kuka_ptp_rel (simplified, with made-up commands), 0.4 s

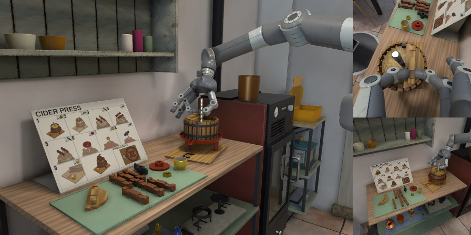R joints 30 74 45 49 -42 98 -53, 735 -18 152, -17 55 -82, 95 32 1, 8, tips 0 -18 159, 30 94 176, 0 14 161, -30 94 176. Torso joints 704. Camera -27 891 381, 68 -70 -20, -72 -70 0

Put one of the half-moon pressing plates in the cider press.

PTP_REL {A1 -0.21, A2 1.03, A3 -0.29, A4 -0.34, A5 0.15, A6 -0.84, A7 -0.08}
GRIP(0.0)
SET_thumb({thumb_x 0.0, thumb_y 5.5, thumb_z -4.1})
SET_index({index_x 0.0, index_y 1.2, index_z -0.3})
SET_middle({middle_x 0.0, middle_y -8.5, middle_z -6.6})
SET_ring({ring_x 0.0, ring_y 1.2, ring_z -0.3})
